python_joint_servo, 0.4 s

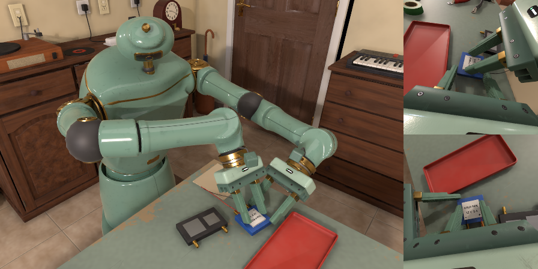R joints 136 21 -104 89 -134 92 52, 718 -125 28, 56 -9 -82, -16 -99 0, 39. L joints 110 -4 -53 25 -103 99 -105, 723 -93 20, -12 -81 -57, -99 16 -1, 60. Torso joints 49. Camera 979 -550 533, -61 60 -52, 70 71 0
right.servo_j([2.367, 0.371, -1.807, 1.557, -2.343, 1.614, 0.905])
right.gripper.move(0.039)
left.servo_j([1.918, -0.072, -0.933, 0.433, -1.789, 1.724, -1.838])
left.gripper.move(0.060)
torso.move(0.049)

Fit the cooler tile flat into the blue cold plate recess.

right.servo_j([2.366, 0.372, -1.806, 1.558, -2.344, 1.611, 0.906])
right.gripper.move(0.054)
left.servo_j([1.918, -0.075, -0.935, 0.428, -1.791, 1.725, -1.844])
left.gripper.move(0.055)
